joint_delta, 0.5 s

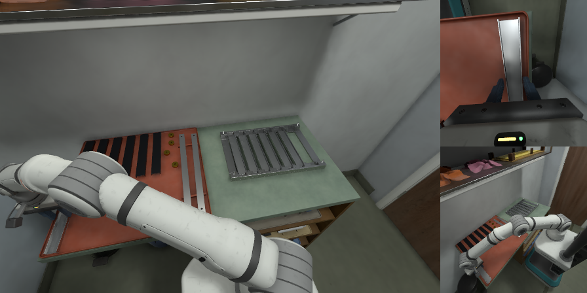R joints -62 62 56 0 62 62, 399 631 854, 1 0 -100, -1 100 0, 42. Torso joints 488. Base. Camera 2 135 1519, 67 -13 -73, -19 -98 0

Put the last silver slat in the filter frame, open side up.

R500513501500486500500 B500500500
